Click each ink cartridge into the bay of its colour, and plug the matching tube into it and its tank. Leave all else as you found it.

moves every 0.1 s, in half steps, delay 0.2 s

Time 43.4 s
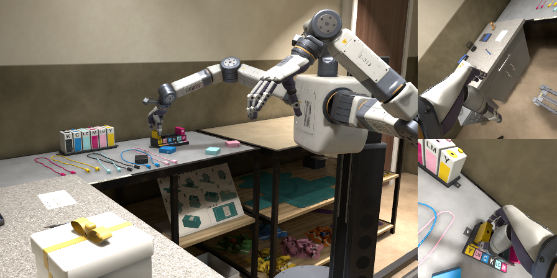C513 R436598716504600502439500579032t514514624i515576625m507545563r490543556l478542551e527524714 L540538482500600500598500519096t515512623i521394624m504394625r487393622l472396602e624544472

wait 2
Rt502524496i503477495
R499498502t499500500i500499500
Rt500498500i500502500
Rt500497500i500504500
R500500500t501491499i500511500m500499503r500499502l500500501
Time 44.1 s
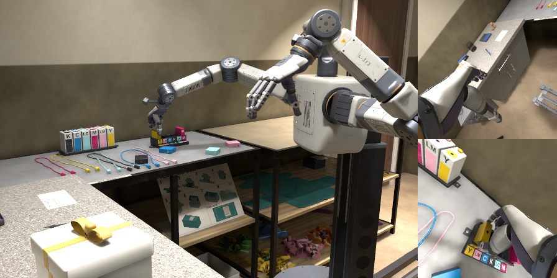C513 R436598716504600502439500579034t514512624i515576625m507545563r490543556l478542551e527524714 L540538482500600500598500519096t515512623i521394624m504394625r487393622l472396602e624544472

Ri500511500m500499506r500498505l501497503
Rt501495500i500506500r500499504l500499503
Rt500501500m500500506r500497504l501498505
Rt500503501m500500505r500498504l501499504
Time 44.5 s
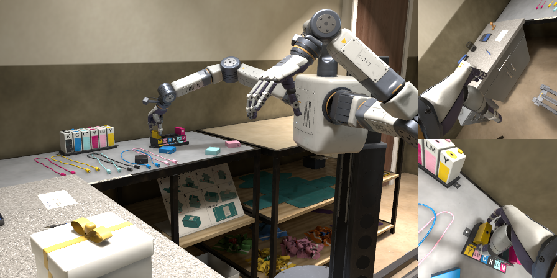C513 R436598716504600502439500579047t515504623i515587625m507544567r490542559l478540553e527524714 L540538482500600500598500519096t515512623i521394624m504394625r487393622l472396602e624544472

Rm500500505l501499504
R500492500
R500476500t500501500r500500502l500500502
R500458500
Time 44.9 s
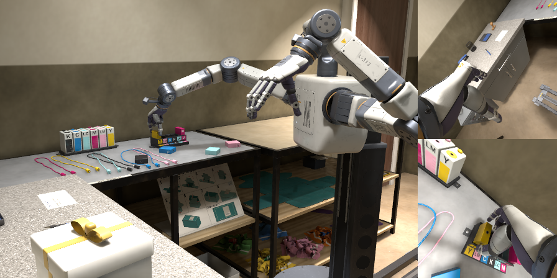C513 R436598716504600502439500579045t515506624i515587625m507544573r490540564l479539558e527524714 L540538482500600500598500519096t515512623i521394624m504394625r487393622l472396602e624544472

R500446500
R500448500r500501501
R500460500
R498476499
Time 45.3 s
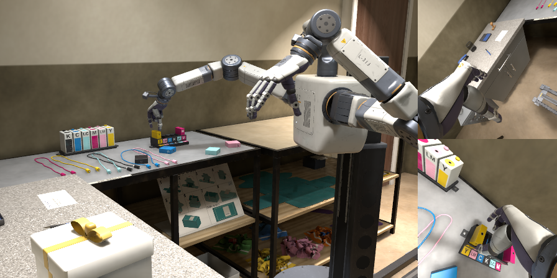C513 R436588716504600502439500579044t515507624i515587625m506544574r490540565l479539560e529520715 L540538482500600500598500519096t515512623i521394624m504394625r487393622l472396602e624544472

hold
R500498500
hold
hold
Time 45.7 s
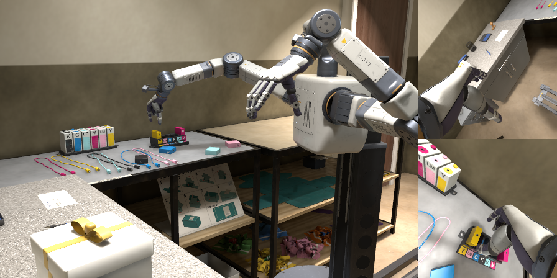C513 R436584716504600502439500579044t515507624i515587625m506544574r490540566l479539560e529519715 L540538482500600500598500519096t515512623i521394624m504394625r487393622l472396602e624544472

hold
Re497480485
Re497466473
Re494466469
Re495468468
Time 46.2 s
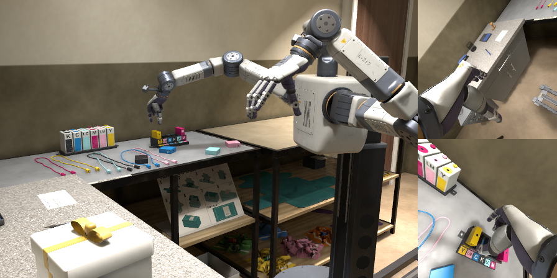C513 R436584716504600502439500579044t515507624i515587625m506544574r490540566l479539560e529515712 L540538482500600500598500519096t515512623i521394624m504394625r487393622l472396602e624544472

Re495468465
Re494470462
Re493476464
hold
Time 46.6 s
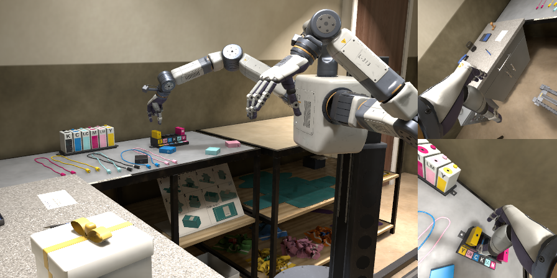C513 R436584716504600502439500579044t515507624i515587625m506544574r490540566l479539560e528508705 L540538482500600500598500519096t515512623i521394624m504394625r487393622l472396602e624544472

hold
hold
R504494500501488498500
R513486501501472498500e530494545
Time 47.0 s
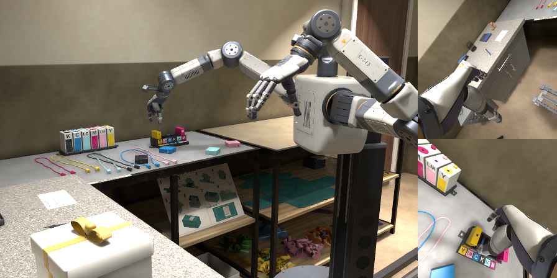C513 R436584716504600502439500579044t515507624i515587625m506544574r490540566l479539560e528507702 L540538482500600500598500519096t515512623i521394624m504394625r487393622l472396602e624544472

R540486502501456498500e562496586
R567492504503446499500e585496601
R584496502503438499500e600498600
R590498500502436497500
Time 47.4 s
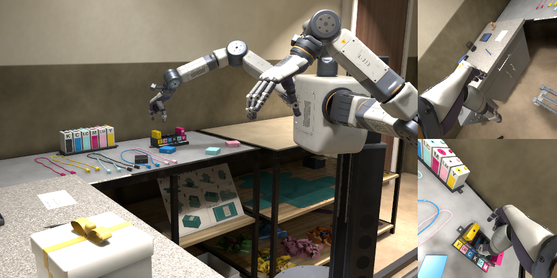C513 R444582716504600505419500558044t515507624i515587625m506544574r490540566l479539560e540505717 L540538482500600500598500519096t515512623i521394624m504394625r487393622l472396602e624544472

R591500498502436497500
R590500500503438499500e608542582
R587502501503440499500e603550570
R583502499503442499500e591540550
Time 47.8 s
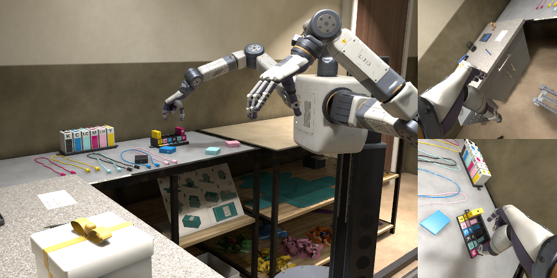C513 R463581717501600509401500515044t515507624i515587625m506544574r490540566l479539560e562511737 L540538482500600500598500519096t515512623i521394624m504394625r487393622l472396602e624544472

R582504498503442499500e585508525
R585504500503442499500e583498515
R588504504503440499500e585510516
R592508504503438499500e583520515
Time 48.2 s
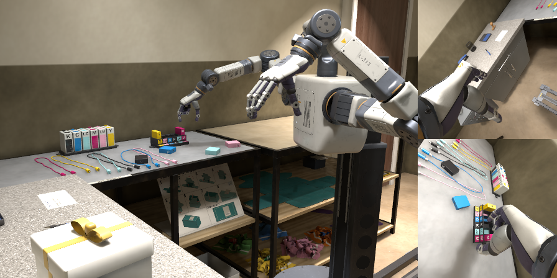C513 R481582716496599511404500472044t515507624i515587625m506544574r490540566l479539560e582515744 L540538482500600500598500519096t515512623i521394624m504394625r487393622l472396602e624544472

R593512507503436502500e579524510
R591514506503436502500
R592518504503436499500
R592518504503438499500
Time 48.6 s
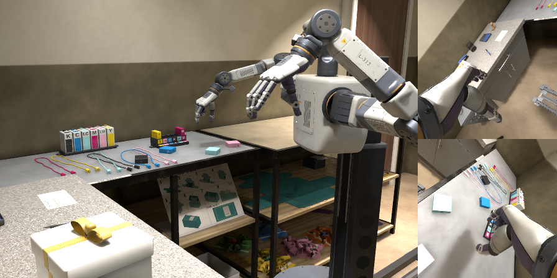C513 R500585717489599510428499431044t515507624i515587625m506544574r490540566l479539560e599520747 L540538482500600500598500519096t515512623i521394624m504394625r487393622l472396602e624544472

R593520507502438501500
R595520508502436501500
R590520507502436501500
R586522507502436501500
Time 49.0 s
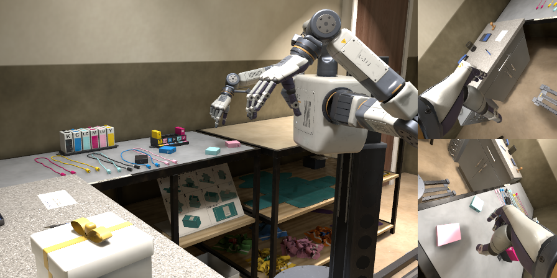C513 R520589717484598506467500406044t515507624i515587625m506544574r490540566l479539560e611525747 L540538482500600500598500519096t515512623i521394624m504394625r487393622l472396602e624544472

R569526507500440500500
R544532507500444500500
R519532506500456500500
R504526505500468500500
